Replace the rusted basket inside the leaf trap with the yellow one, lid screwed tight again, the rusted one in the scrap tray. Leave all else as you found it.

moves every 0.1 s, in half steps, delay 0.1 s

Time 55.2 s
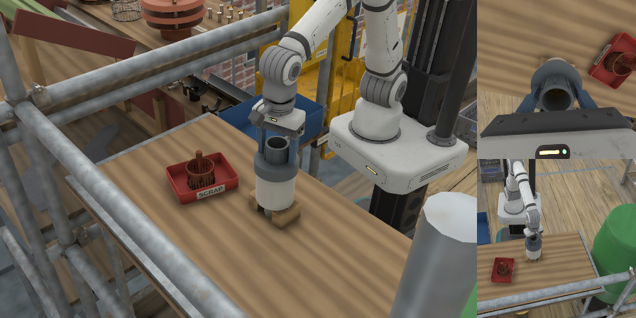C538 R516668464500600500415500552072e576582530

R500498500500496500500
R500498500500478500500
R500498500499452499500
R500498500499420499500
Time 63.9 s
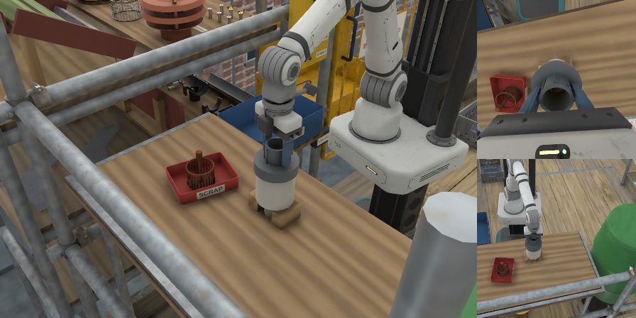C538 R516668464501600499550499413060e575582530

R499500501504612502500
R499500501504612502500
R499500501506612503500
R499500501507612502500
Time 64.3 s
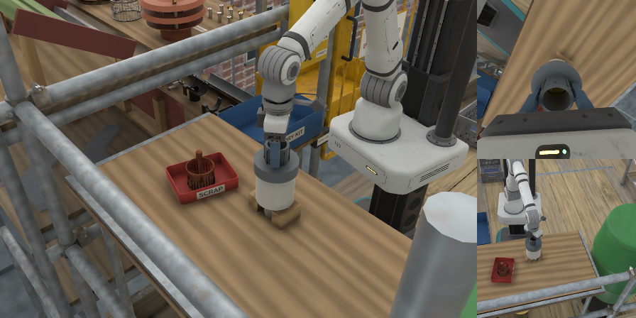C538 R516668463501600498471498404060e576582530

R500500503506612500500
R500500503506610500500
R500500503506596500500
R500500503504580499500
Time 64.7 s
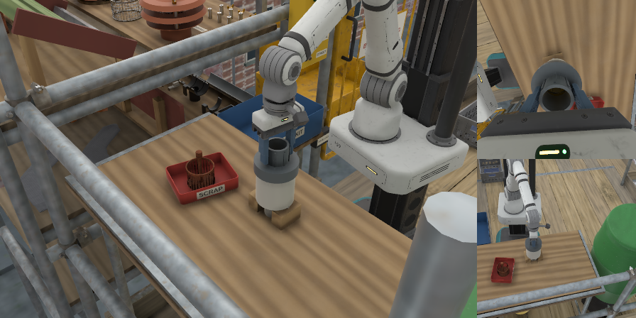C538 R516668463499600498411498455060e576581530

R501500501504566499500
R501500501504560499500
R501500501503556497500
R501500501501550499500
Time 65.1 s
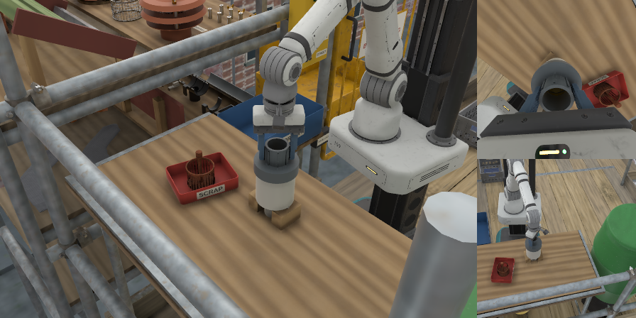C538 R516668463499600499400499504060e576581530

R501500501501532499500
R500498500
hold
hold
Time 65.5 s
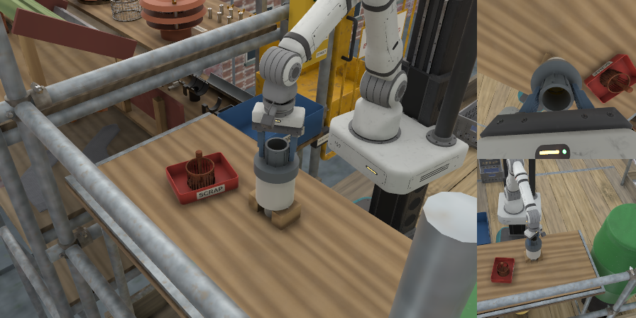C538 R516668464499600500403499524060e576582530

R500498497501508499518
hold
R500498497499506499500
R499500499
hold
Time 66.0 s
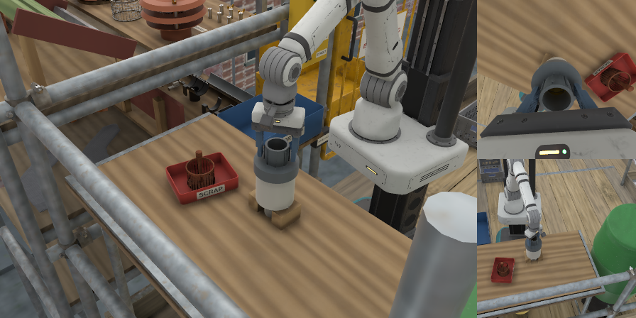C538 R516668464500600500404500526073e576582530

R500500500
R500490500
R501474501
R501450501
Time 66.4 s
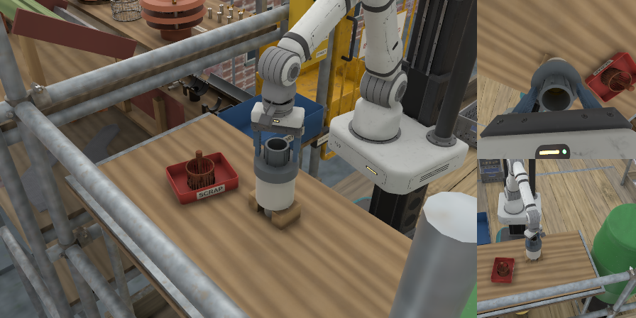C538 R516668464500600500404500527078e575582530

R501428501499500501500
R505420506493500507500
R515426516485500514500
R525438526477500522500
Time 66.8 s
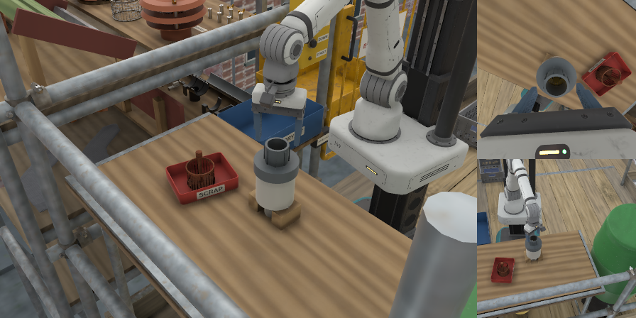C538 R516655464498600497404499527078e579580534

R530450532471500527500
R533462535466500531532
R533470535465500533500
R531474534468500530500
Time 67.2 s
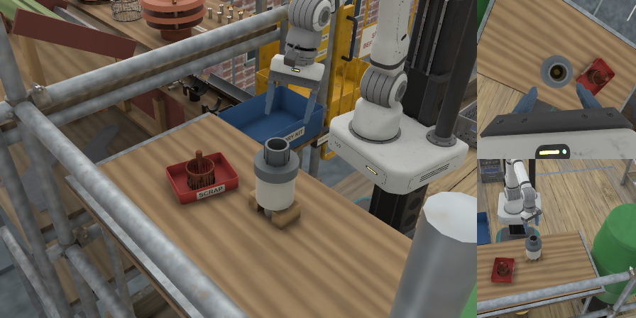C538 R522643470480595477405487529078e596574552

R527478529472500526500
R518486522478500518500
R509494513488500508500
R503498503497500503500
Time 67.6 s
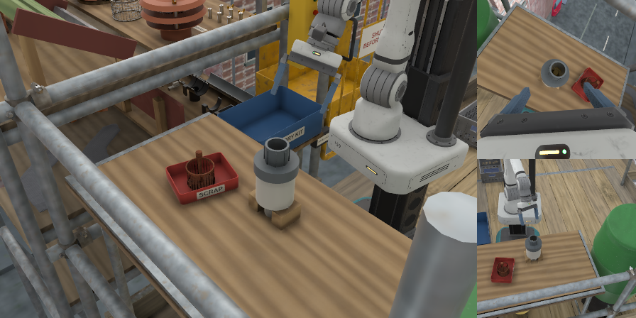C538 R528638477463583458409475533110e611574569

hold
hold
hold
hold
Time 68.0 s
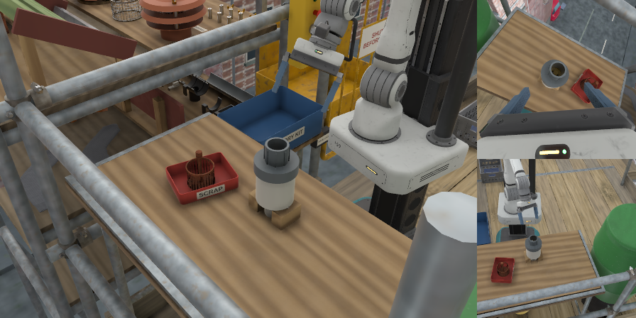C538 R528638477462582457409475533110e612574570

hold
hold
hold
hold
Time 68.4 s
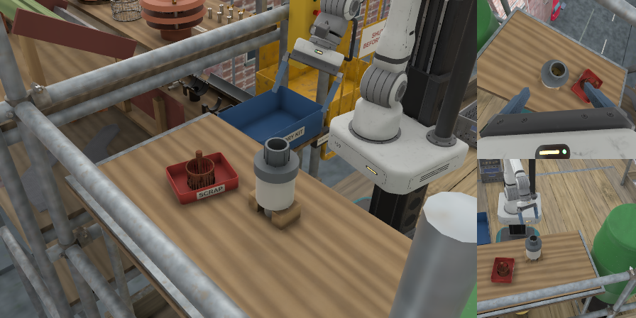C538 R528638477462582457409475533110e612574570

hold
hold
hold
hold
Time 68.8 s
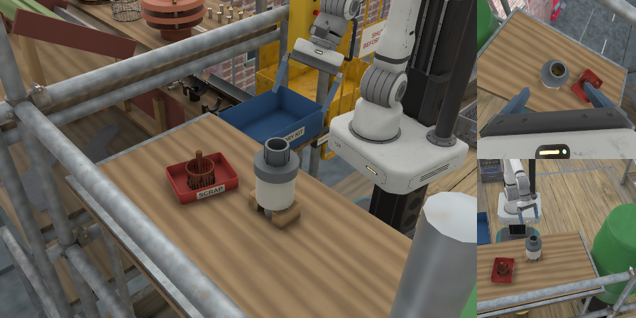C538 R528638477462582457409475533110e612574570

done
